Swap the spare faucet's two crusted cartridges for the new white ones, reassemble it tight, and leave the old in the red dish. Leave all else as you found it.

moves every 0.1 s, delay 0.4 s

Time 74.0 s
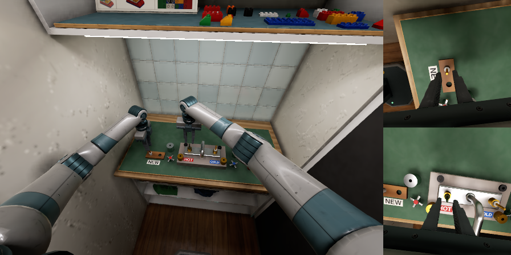C545 R498669391500600500599500489028e551599324 L435682390500600500508500600028e398616313

R501510498 L501510498
R501505498 L501505498
hold
hold
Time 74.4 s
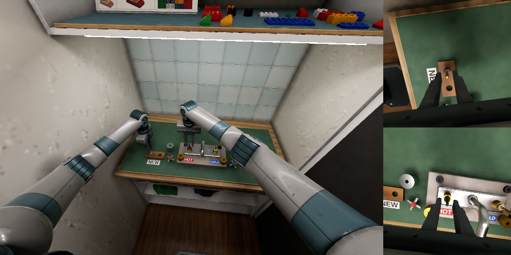C545 R498677391500600500599500489028e549601322 L435690390500600499508501600028e400618312

hold
R501499498500500500472 L501498499500499500472
hold
L501498499
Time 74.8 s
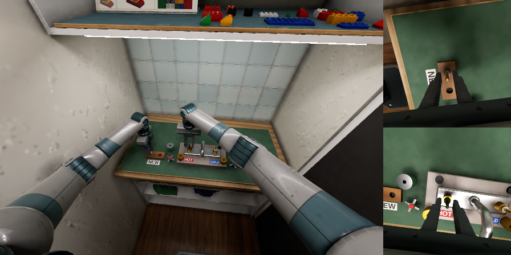C545 R498679391500600500599500489028e548602322 L435692390500600500508500600028e400619312

hold
hold
hold
R501495498 L501493499
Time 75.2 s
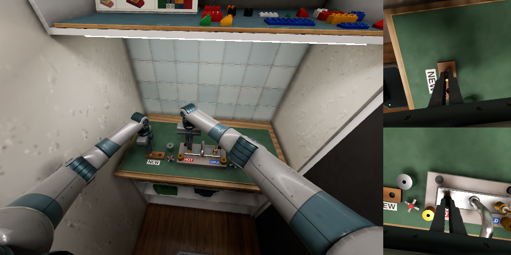C545 R498679391500600500599500489006e548602322 L435692390500600500507501600006e400619312

R501492498 L501486499
R501487498 L501474499
R501481498 L503466498501502500500
R501472498 L518466498501510500500
R502463498 L536470497500519500500e513488516
R508452498501501500500e514481510 L553475497500529500500
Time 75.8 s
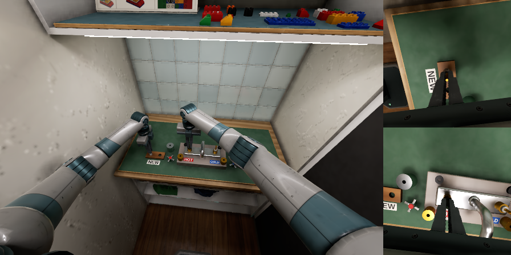C545 R498679390500600500599500489006e549602321 L435689390500600500507500600006e400618312

R517435497501503500500 L563480498500536500500
R528435495500505500500 L568484499500540500500
R535447495499506500500 L570487500500542500500
R545457494498507500500 L570486501500542500500
